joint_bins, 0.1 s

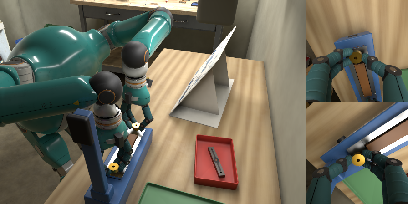R joints 129 81 -82 98 107 -95 -30, 529 -274 89, 0 0 -100, 25 97 0, 16, tips 0 -16 145, 12 17 146, -12 16 146. L joints 146 28 -90 77 -63 85 76, 481 -98 93, 0 0 -100, 100 -1 0, 17, tips 0 17 145, 12 -16 146, -12 -17 146. Torso joints 325. Base. Camera 850 -608 588, -44 71 -55, 85 53 2

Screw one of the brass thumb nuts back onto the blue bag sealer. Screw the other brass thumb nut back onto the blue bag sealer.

128 128 128 128 128 128 171 3 128 129 127 128 127 128 128 127 127 124 127 134 127 123 132 86 4 128 128 128 128 128 128 128 128 128 128 128 128 128
